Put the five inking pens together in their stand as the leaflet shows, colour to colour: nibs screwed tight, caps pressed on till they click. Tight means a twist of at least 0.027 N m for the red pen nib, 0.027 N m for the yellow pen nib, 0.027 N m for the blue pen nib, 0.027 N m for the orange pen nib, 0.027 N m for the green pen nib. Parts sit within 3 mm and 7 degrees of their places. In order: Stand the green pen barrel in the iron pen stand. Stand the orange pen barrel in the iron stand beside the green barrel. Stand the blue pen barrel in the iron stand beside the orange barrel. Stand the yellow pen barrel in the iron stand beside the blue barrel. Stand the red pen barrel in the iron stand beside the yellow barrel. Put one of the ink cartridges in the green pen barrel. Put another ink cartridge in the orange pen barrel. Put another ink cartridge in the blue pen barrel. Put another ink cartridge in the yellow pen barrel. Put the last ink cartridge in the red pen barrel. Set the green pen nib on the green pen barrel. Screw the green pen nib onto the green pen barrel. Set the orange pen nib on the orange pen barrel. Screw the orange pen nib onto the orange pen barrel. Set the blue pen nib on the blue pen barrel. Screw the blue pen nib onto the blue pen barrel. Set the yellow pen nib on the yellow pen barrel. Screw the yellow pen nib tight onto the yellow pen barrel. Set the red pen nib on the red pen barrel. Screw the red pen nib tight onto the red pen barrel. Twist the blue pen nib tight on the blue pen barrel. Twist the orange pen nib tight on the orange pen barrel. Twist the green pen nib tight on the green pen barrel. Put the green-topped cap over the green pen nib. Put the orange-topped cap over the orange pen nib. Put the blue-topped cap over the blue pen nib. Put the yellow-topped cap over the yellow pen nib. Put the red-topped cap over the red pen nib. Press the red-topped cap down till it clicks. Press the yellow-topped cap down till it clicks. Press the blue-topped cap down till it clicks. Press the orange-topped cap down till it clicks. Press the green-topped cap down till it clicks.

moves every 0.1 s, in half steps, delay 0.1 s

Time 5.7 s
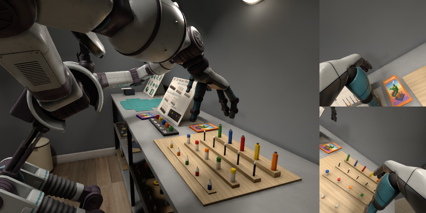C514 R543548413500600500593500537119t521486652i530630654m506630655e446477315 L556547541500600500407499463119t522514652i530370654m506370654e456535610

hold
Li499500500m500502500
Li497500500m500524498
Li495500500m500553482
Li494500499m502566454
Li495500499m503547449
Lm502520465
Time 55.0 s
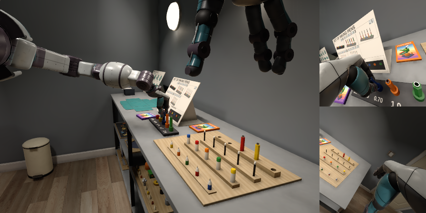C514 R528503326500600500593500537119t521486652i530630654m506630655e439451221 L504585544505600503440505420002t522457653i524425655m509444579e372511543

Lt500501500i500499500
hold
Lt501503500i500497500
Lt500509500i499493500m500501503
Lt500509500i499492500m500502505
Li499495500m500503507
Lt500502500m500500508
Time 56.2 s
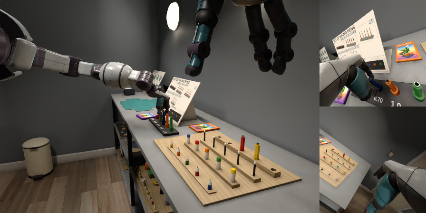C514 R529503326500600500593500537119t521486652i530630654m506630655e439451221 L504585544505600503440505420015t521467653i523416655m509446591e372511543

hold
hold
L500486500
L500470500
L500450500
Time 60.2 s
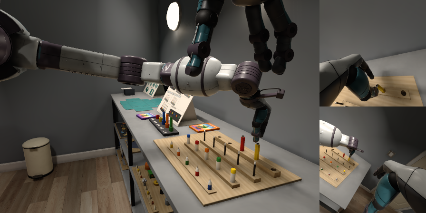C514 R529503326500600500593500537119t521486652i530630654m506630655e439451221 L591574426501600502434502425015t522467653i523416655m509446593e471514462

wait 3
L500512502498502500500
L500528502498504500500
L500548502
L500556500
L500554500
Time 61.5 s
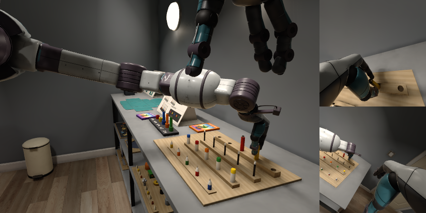C514 R529503326500600500593500537119t521486652i530630654m506630655e439451221 L591587426501600501433501426015t522467653i523416655m509446593e470522461

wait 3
Lt500497500i500503500
Lt500495500i500504500
Li500504500
Lt500496500i501505500
Lt500496500i501504500
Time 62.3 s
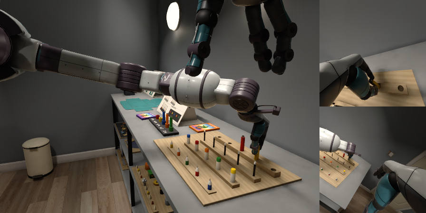C514 R529503326500600500593500537119t521486652i530630654m506630655e439451221 L591587426501600501433501426009t522463653i523420655m509446593e470522461

Lt500496500i501505500
Lt500496500i500504500
Lt500496500i500504500
Lt499500500i499500500
Lt500496498i501505498m500500499
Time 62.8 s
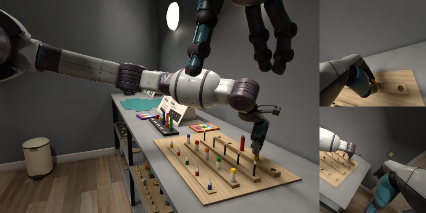C514 R528503326500600500593500537119t521486652i530630654m506630655e439451221 L591587426501600501433501426002t522458654i524426655m509446593e470522461

Lt501490497i502510497m500500496
Lt501486496i502513496
L500492500m500500496
L500476500t502487496i502513496m500500496
L500454500m500500496e505472511
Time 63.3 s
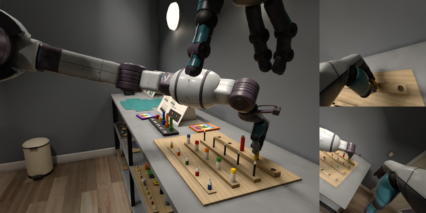C514 R529503327500600500593500537119t521486652i530630654m506630655e439451221 L591586426501600501433501426000t521457653i524427655m509445588e470521462

L497436504m500500496e506464515
L490422515m500500496e500460530
L479412534e491460551
L464414554m500500496
L452424570
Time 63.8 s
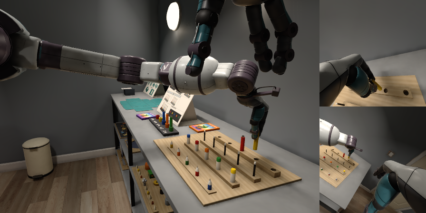C514 R529503326499600500593500537119t521486652i530630654m506630655e439451221 L588568430502600501433502426000t521456653i524427655m509445582e468512472

L445442581
L442456589m500499499e451484596
L439466593e444484597
L435472594e439488595
L434478596e436494588
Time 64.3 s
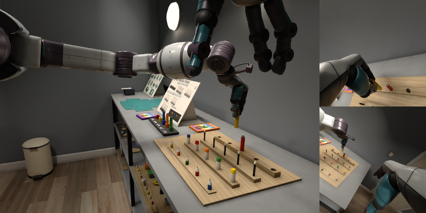C514 R529503327500600500593500537119t521486652i530630654m506630655e439452221 L574555451502600501433502426000t521456653i524427655m509444579e455508496

L434480598e430492585
L434488596e429496579
L435490596e425498577
L434490596e424498570
L434492596e420496568
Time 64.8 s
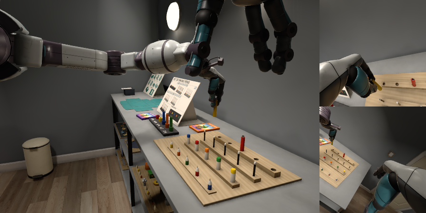C514 R529503327500600500593500537119t521486652i530630654m506630655e439452221 L558551475502600501433502426000t521456653i524427655m509444579e437507516

L434492596e419494564
L434496596e417494559
L434496596e414496555
L435496594e412494551
L434500596e413494547
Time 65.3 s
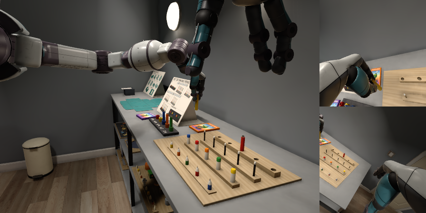C514 R529503327500600500593500537119t521486652i530630654m506630655e439451221 L542550499502600501433502426000t521456653i524427655m509444579e415506531

L434502596t504487496e411494542
L435506594e410494538
L434506596e413494533
L434508596e413494529
L437510594e416496525
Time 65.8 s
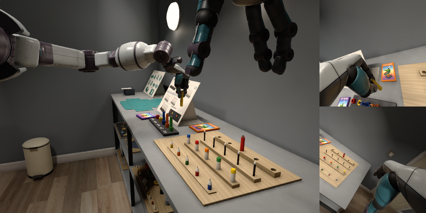C514 R529503327500600500593500537119t521486652i530630654m506630655e439451221 L525551523501600501433502426000t522457653i524427655m509444579e393504540

L435518594e414492523
L437522594
L437528592
L440538587
L447550578
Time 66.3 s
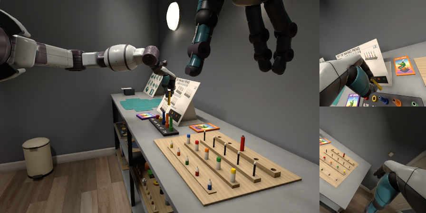C514 R528503326500600500593500537119t521486652i530630654m506630655e439451221 L509556547501600500433501426000t522457653i524427655m509444579e373504544

L457560563
L469566546
L480568528e482508500
L490556515
L495542505
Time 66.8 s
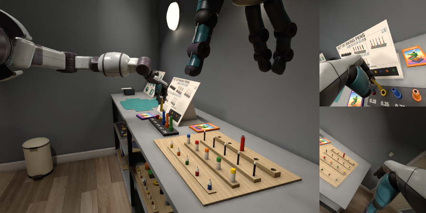C514 R528503327500600500593500537119t521486652i530630654m506630655e439451221 L501571559501600500433501426000t522457653i524427655m509444579e366506544

L498528502
L500514500
L500508500
Lt502488496
hold
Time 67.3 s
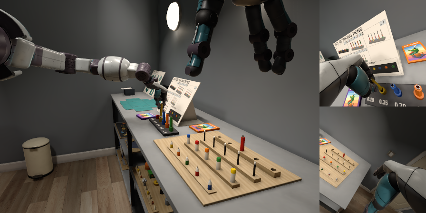C514 R529503327500600500593500537119t521486652i530630654m506630655e439451221 L500577560501600501433501426000t522457653i524427655m509444579e366508544

hold
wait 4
L498502498502498498500
L495504495507494495500
L493508495507494493500
L496510497
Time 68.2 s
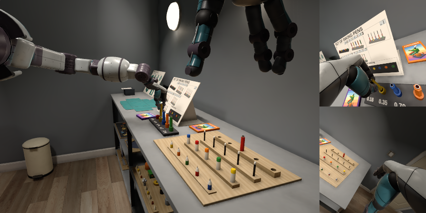C514 R529503327500600500593500537119t521486652i530630654m506630655e439451221 L500577559503600503435505424000t522457653i524428655m509444579e364508544

L500510500
L500512500
L500514500
L500514500
L500512500
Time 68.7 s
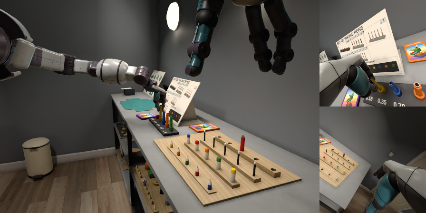C514 R529503327500600500593500537119t521486652i530630654m506630655e439451221 L500580559505600504435506424000t522457653i524428655m509444579e364509544

L500512500
L500512500
L500512500
L500510500
L500510500
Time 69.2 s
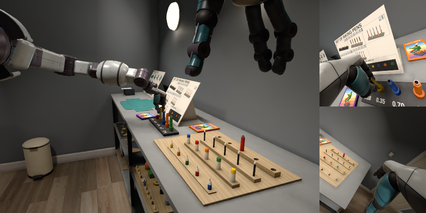C514 R529503327500600500593500537119t521486652i530630654m506630655e439451221 L499583559505600504435506424000t522457653i524428655m509444579e365510544

L500508500
L500508500
L500506500
L500506500
hold
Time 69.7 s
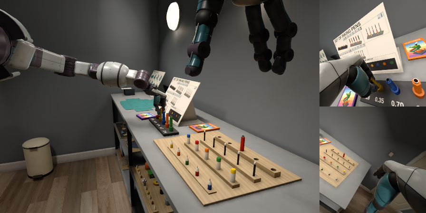C514 R528503326500600500593500537119t521486652i530630654m506630655e439451221 L499585559505600504435506424000t522457653i524428655m509444579e365511544

hold
L500500500
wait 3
Lt501490497i501510496
Lt500496499i500504499
Lt500501500i500499500
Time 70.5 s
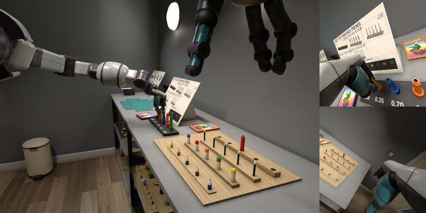C514 R528503326500600500593500537119t521486652i530630654m506630655e439451221 L499585559505600504435506424001t522457653i524427654m509444579e365511544

hold
Li500499500
Lt500501500
Lt501502500i500498500
Lt500507500i499493500m500500502
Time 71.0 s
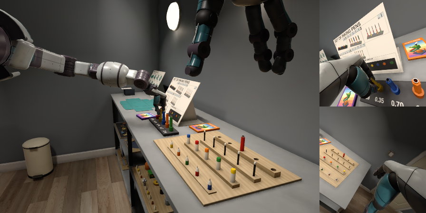C514 R529503326500600500593500537119t521486652i530630654m506630655e439451221 L499585559505600504435506424004t522459653i524425655m509444579e365511544

Lt500508500i499492500m500499505
Lm500501505
Lm500501509
Lm500500505
Lm500498504
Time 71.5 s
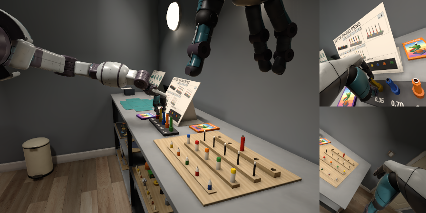C514 R529503326500600500593500537119t521486652i530630654m506630655e439451221 L499585559505600504435506424015t522467653i523417655m509445587e365511544

Lm500500503
Lm500500502
Lm500500502
Lm500500502
hold
L500494500m500501501
L500480500
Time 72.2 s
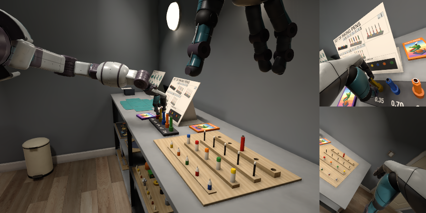C514 R529503326500600500593500537119t521486652i530630654m506630655e439451221 L499585559505600504435506424016t522467653i523417655m509445592e365511544

L500464502
L500448500
L505444493
L517450478
L532464458
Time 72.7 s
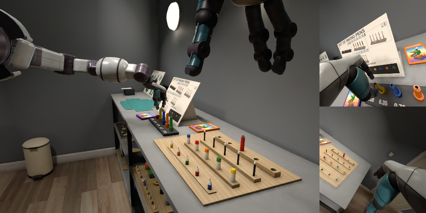C514 R528503326500600500593500537119t521486652i530630654m506630655e439451221 L501573558505600504435507424016t522467653i523417655m509445592e365508544

L552476432e555504495
L566484416e574508492
L571490407e584514487
L571494407500500502500e585518483
L571494407e590516478
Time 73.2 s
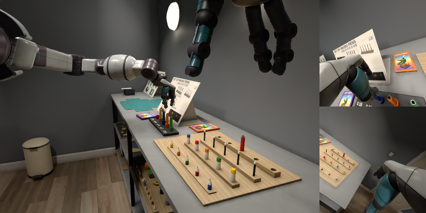C514 R529503326499600500593501537119t521486652i530630654m506630655e439451221 L516569537505600504435506424016t522467653i523417655m509445592e382511542

L571496409498502502500e590516474
L569498406e589516472
L569498406e589516468
L569498406e592514462
L571498407500500502500e590512458
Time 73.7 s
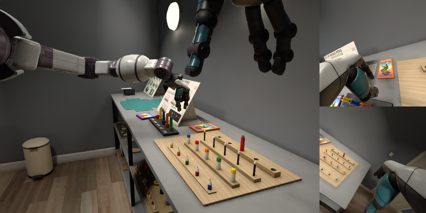C514 R529503327500600500593500537119t521486652i530630654m506630655e439451221 L533568514504600503434505425016t522467653i523417655m509445592e404515534

L569500406e591510454
L571500407e590510450
L571498407500502500500e586508445
L571500407e587506441
L569500406e583504439
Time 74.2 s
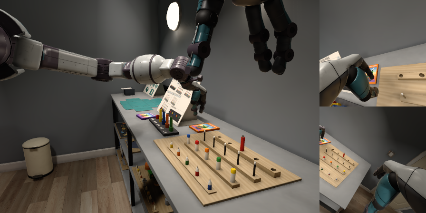C514 R529503327500600500593500537119t521486652i530630654m506630655e439451221 L551568491502600502434503425016t522467653i523417655m509445592e427517521

L567504406500500500500e584506433
L571500407498500500500e580502428
L571502409e579502424
L569504408e577500420
L567506406500502500500e572500417
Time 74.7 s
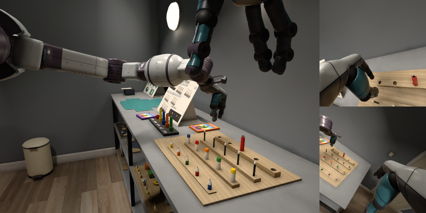C514 R529503326500600500593501537119t521486652i530630654m506630655e439451221 L568569467501600501434502425016t522467653i523417655m509445592e447517503

L569508408e568498412
L564508416
L554512429500500500500
L540512445
L525514465
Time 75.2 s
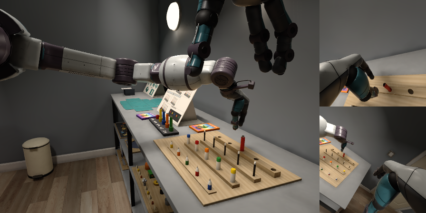C514 R529503326500600500593500537119t521486652i530630654m506630655e439451221 L583571448500600501433501426016t522467653i523417655m509445592e462517482

L515512482
L507510495
L502506498
hold
hold
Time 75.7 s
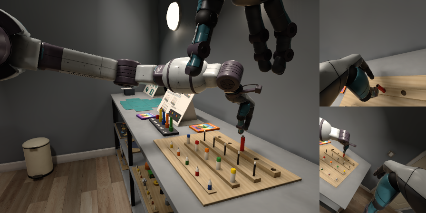C514 R529503327500600500593500537119t521486652i530630654m506630655e439451221 L585573445501600501433501426016t522467653i523417655m509445592e463518479

hold
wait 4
L500514500
L500528502
L500548502e499516494
L502556500e499518492
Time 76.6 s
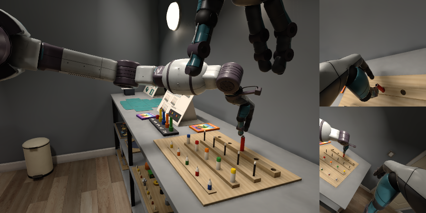C514 R528503326500600500593500537119t521486652i530630654m506630655e439451221 L585577445501600501433501426016t522467653i523417655m509445592e463521479

L502554500
L500542500
L500520500
hold
hold
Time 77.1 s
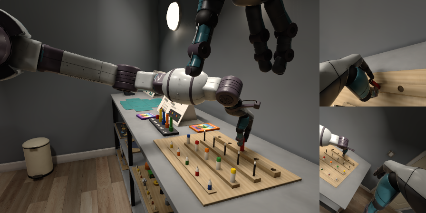C514 R529503326500600500593500537119t521486652i530630654m506630655e439451221 L585587445501600501433501426016t522467653i523417655m509445592e462524477

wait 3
L500500500
hold
hold
Lt500498500i500503500
Lt499496500i500505500
Li500505500
Lt500497500i501505500
Lt500497500i500505500
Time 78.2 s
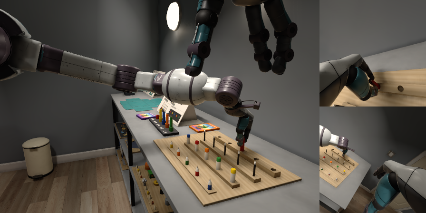C514 R529503326500600500593500537119t521486652i530630654m506630655e439451221 L585587445501600501433501426010t521464653i523422655m509445592e462524477

Lt500497500i500505500
Lt500497500i500505500
Lt500497500i501505500
Lt500496500i501506500
Lt501498500i501504499
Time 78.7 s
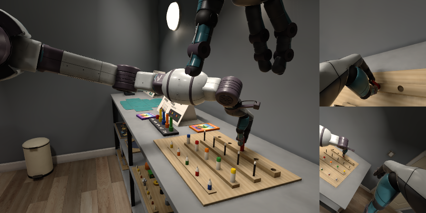C514 R529503326500600500593500537119t521486652i530630654m506630655e439451221 L585587445501600501433501426003t521461653i524428656m509445592e462524477

Lt501493498i501508497m500500497
Lt502487496i502512495m500501496
L500492500t501486496i502512495m500500496
L500476500t501485496i502514495m500500496
L497460506t502486496m500500496
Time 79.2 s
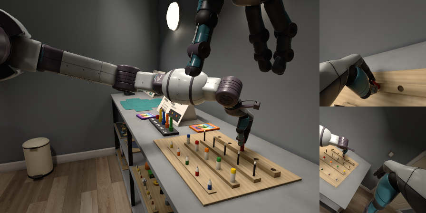C514 R529503327500600500593500537119t521486652i530630654m506630655e439451221 L585586445501600501433501426001t521459653i525430655m509446588e462523478

L490452515m500500496
L475454535m500500496e482478546
L457458561e464480572
L442462583m500500496e449486590
L435466592e441490593
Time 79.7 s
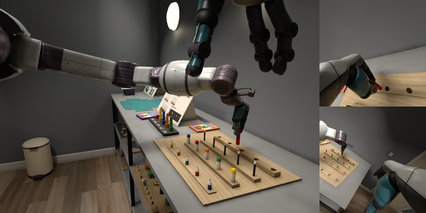C514 R529503326500600500593500537119t521486652i530630654m506630655e439451221 L579575454501600501433502426001t521459653i524430655m509446582e456519491

L435470594e435490590
L435470592m500499498e432488584
L435474592e431488579
L435474594e427486575
L434476596e426486571
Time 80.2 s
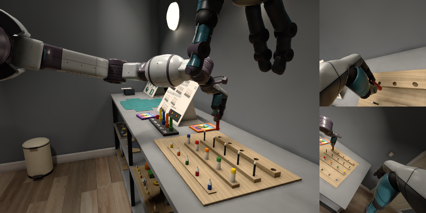C514 R529503326500600500593500537119t521486652i530630654m506630655e439451221 L563567477502600501433502426001t521459653i524430655m509445578e438516512

L435476594e424486566
L435478594e423486562
L435478594e421486558
L435476594e420484554
L435480594e419484550
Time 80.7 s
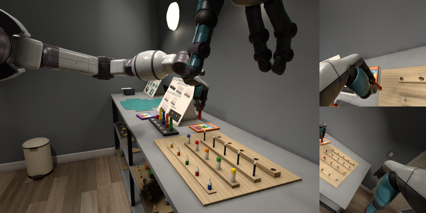C514 R529503327500600500593500537119t521486652i530630654m506630655e439451221 L546562501501600501433502426001t521459653i524430655m509444578e418513528

L435480594e417482547
L435482594e415482543
L435482594e414484539
L435482594e417482533
L433486594e419484529
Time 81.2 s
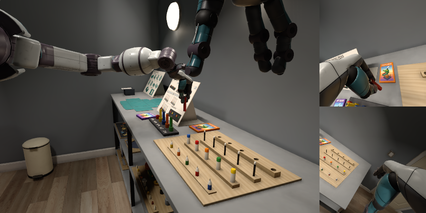C514 R529503327500600500593500537119t521486652i530630654m506630655e439451221 L530557524501600501433502426001t521459653i524430655m509444578e397509538

L433488594e416484527
L434492596500502500500e418484523
L434492596e421484520
L433500596t504486496i502513496e423486516
L433506594e426488512
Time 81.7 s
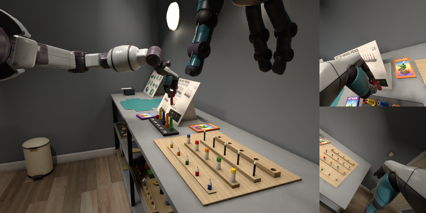C514 R529503327500600500593500537119t521486652i530630654m506630655e439451221 L513554548501600501432502426001t521459653i524430655m509444578e377505544

L437516592e430488509
L440528585
L448542574
L460554559
L472562541
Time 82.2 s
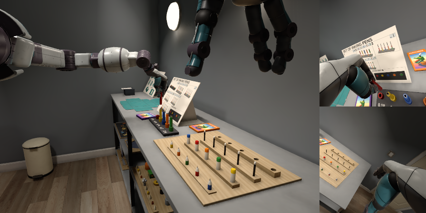C514 R528503327500600500593500537119t521486652i530630654m506630655e439451221 L499561569501600501432501426001t522459653i524430655m509445578e363504545

L482566526
L490558513
L497544506
L500526502
L500516500
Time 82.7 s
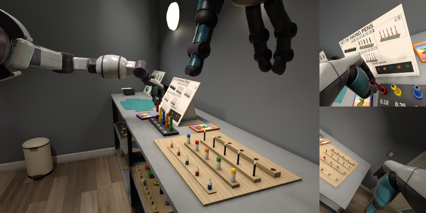C514 R529503327500600500593500537119t521486652i530630654m506630655e439451221 L495575574501600501433501426001t522459653i524430655m509445578e361507544

L500508500
hold
hold
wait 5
L500502500502498500500
L498504500503494496500
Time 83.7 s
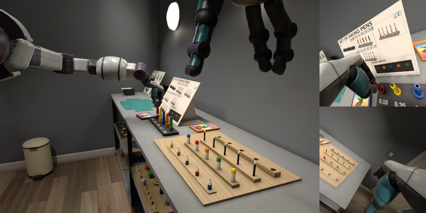C514 R529503326500600500593500537119t521486652i530630654m506630655e439451221 L495576574501600501433502426001t522459653i524430655m509445578e361508544

L498508498503492494500
L498510500
L500512500
L500514500
L500514500
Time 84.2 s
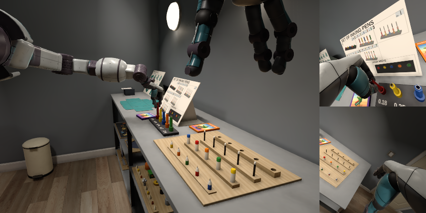C514 R528503326500600500593500537119t521486652i530630654m506630655e439451221 L495578574504600503436504424001t522459653i524430655m509445578e361509544

L500512500
L500510500
L500512500e504496501
L500512500
L500510500
